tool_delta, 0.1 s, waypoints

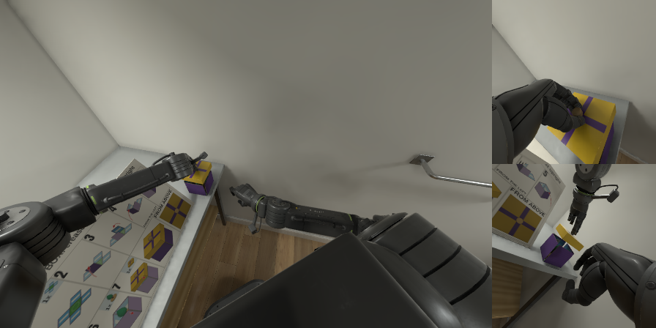R -39 570 323, -36 87 35, -63 -50 60, 11, tips 14 23 90, 14 56 92, 5 36 62, -8 34 56, -18 33 50. L -212 516 437, 22 93 28, 64 8 -76, 12, tips 13 -26 105, 20 -50 106, 6 -51 106, -8 -34 50, -18 -34 46. Base. Head -26 49. Camera 667, 0 75 66, 100 0 0

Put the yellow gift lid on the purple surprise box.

R501500500501500500501t500499500i501500499m500500499r500500500l500500499 L496480508488496495488t501493498i499504499m500502499r500501500l500500499 B500501499 E505498
